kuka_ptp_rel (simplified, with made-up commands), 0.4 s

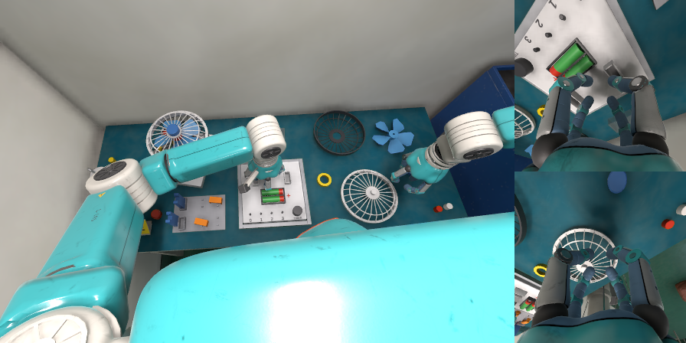R joints 74 73 -108 134 63 -58 -96, 282 -296 99, -1 0 -100, -100 1 1, 28, tips 0 -21 123, 21 0 123, 0 21 123, -21 0 123. L joints 48 24 -66 104 53 -96 -6, 347 71 68, 0 0 -100, -6 100 0, 34, tips 0 24 123, 23 0 124, 0 -24 123, -24 0 123. Torso joints 517. Base. Camera 110 109 694, 38 -3 -93, -12 -99 -2

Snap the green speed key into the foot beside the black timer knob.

R: GRIP(28.7)
L: PTP_REL {A1 3.89, A2 -2.35, A3 6.92, A4 -22.06, A5 1.90, A6 4.71, A7 -0.05}
L: GRIP(12.9)
L: SET_thumb({thumb_x 0.0, thumb_y -9.1, thumb_z -4.3})
L: SET_index({index_x -14.2, index_y 0.0, index_z -6.1})
L: SET_middle({middle_x 0.0, middle_y 13.1, middle_z -5.6})
L: SET_ring({ring_x 13.3, ring_y 0.0, ring_z -6.0})
